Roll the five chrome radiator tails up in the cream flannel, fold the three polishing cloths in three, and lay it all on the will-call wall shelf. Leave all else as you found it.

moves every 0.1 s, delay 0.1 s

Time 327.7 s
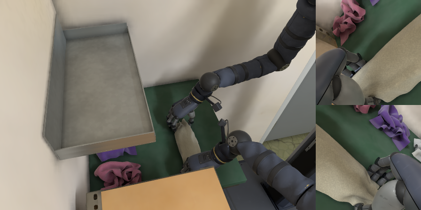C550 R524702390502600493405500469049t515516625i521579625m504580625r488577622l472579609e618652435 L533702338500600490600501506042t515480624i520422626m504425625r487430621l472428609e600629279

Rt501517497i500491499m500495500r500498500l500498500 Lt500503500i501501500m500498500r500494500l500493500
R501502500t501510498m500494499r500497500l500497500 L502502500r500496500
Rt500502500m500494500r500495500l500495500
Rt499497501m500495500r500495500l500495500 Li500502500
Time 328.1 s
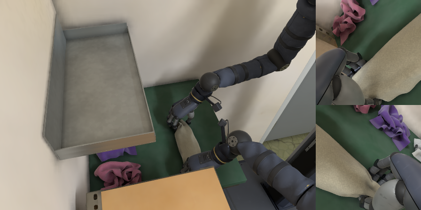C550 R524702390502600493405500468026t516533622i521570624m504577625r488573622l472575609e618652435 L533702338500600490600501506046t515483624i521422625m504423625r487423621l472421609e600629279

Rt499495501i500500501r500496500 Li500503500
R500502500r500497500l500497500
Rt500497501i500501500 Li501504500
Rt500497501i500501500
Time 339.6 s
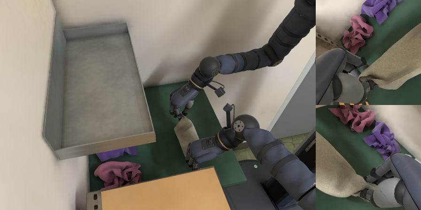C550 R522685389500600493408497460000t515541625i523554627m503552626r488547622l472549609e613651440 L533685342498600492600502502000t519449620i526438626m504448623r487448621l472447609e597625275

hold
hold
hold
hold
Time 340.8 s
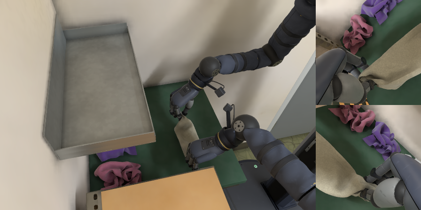C550 R522685389500600493408497460000t515541625i523554627m503552626r488547622l472549609e613651440 L533685342498600492600502502000t519449620i526438626m504448623r487448621l472447609e597625275

hold
hold
hold
hold
hold
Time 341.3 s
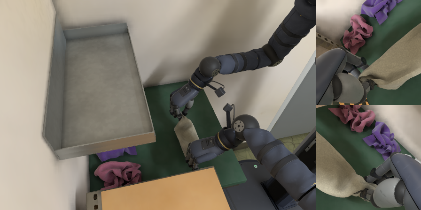C550 R522685389500600493408497460000t515541625i523554627m503552626r488547622l472549609e613651440 L533685342498600492600502502000t519449620i526438626m504448623r487448621l472447609e597625275

hold
hold
hold
hold
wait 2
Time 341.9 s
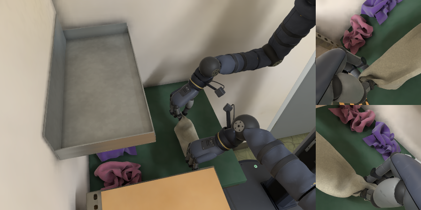C550 R522685389500600493408497460000t515541625i523554627m503552626r488547622l472549609e613651440 L533685342498600492600502502000t519449620i526438626m504448623r487448621l472447609e597625275

hold
hold
hold
hold
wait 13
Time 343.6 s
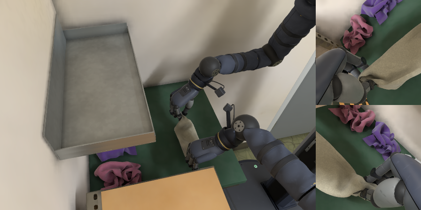C550 R522685389500600493408497460000t515541625i523554627m503552626r488547622l472549609e613651440 L533685342498600492600502502000t519449620i526438626m504448623r487448621l472447609e597625275

hold
hold
hold
hold
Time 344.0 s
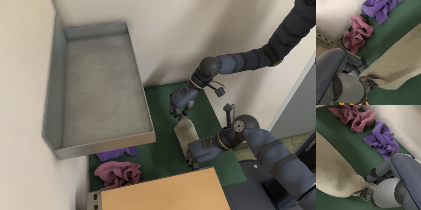C550 R522685389500600493408497460000t515541625i523554627m503552626r488547622l472549609e613651440 L533685342498600492600502502000t519449620i526438626m504448623r487448621l472447609e597625275

hold
hold
hold
hold
hold
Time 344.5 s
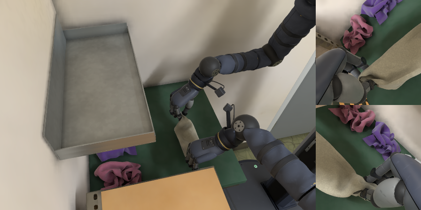C550 R522685389500600493408497460000t515541625i523554627m503552626r488547622l472549609e613651440 L533685342498600492600502502000t519449620i526438626m504448623r487448621l472447609e597625275

hold
hold
hold
hold
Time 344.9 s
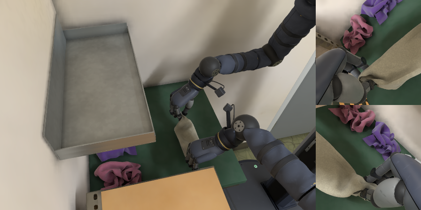C550 R522685389500600493408497460000t515541625i523554627m503552626r488547622l472549609e613651440 L533685342498600492600502502000t519449620i526438626m504448623r487448621l472447609e597625275

hold
hold
hold
hold
hold
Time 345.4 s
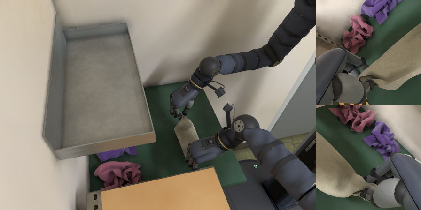C550 R522685389500600493408497460000t515541625i523554627m503552626r488547622l472549609e613651440 L533685342498600492600502502000t519449620i526438626m504448623r487448621l472447609e597625275

hold
hold
hold
hold
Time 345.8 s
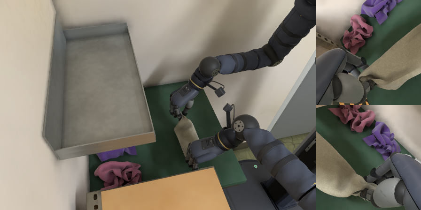C550 R522685389500600493408497460000t515541625i523554627m503552626r488547622l472549609e613651440 L533685342498600492600502502000t519449620i526438626m504448623r487448621l472447609e597625275

hold
hold
hold
hold
hold
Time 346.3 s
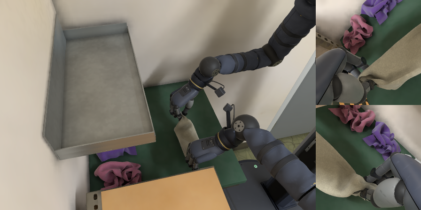C550 R522685389500600493408497460000t515541625i523554627m503552626r488547622l472549609e613651440 L533685342498600492600502502000t519449620i526438626m504448623r487448621l472447609e597625275

hold
hold
hold
hold
hold
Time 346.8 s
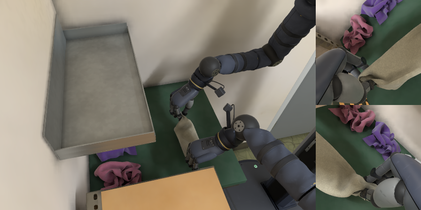C550 R522685389500600493408497460000t515541625i523554627m503552626r488547622l472549609e613651440 L533685342498600492600502502000t519449620i526438626m504448623r487448621l472447609e597625275

hold
hold
hold
hold
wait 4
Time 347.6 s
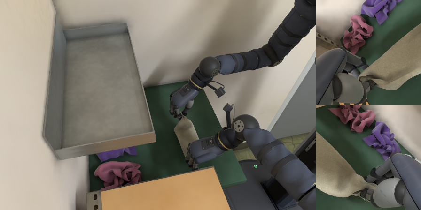C550 R522685389500600493408497460000t515541625i523554627m503552626r488547622l472549609e613651440 L533685342498600492600502502000t519449620i526438626m504448623r487448621l472447609e597625275

hold
R500495501 L500495500501500501500
R500491501499500501500 L500491501
R500488501 L500488501
R500486502 L500486501
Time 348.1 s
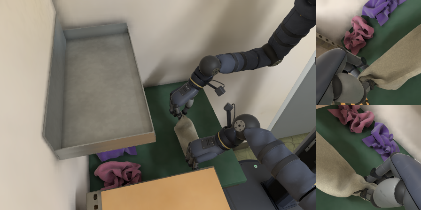C550 R522683389499600492408496460000t515541625i523554627m503552626r488547622l472549609e613651441 L532683342497600493600503502000t519449620i526438626m504448623r487448621l472447609e597624275

R499484502500501501500 L500484501501501501500
R499483502 L499483502
R499481502 L499481502500500501500
R499479502500500501500 L499480502500500502500e494492498
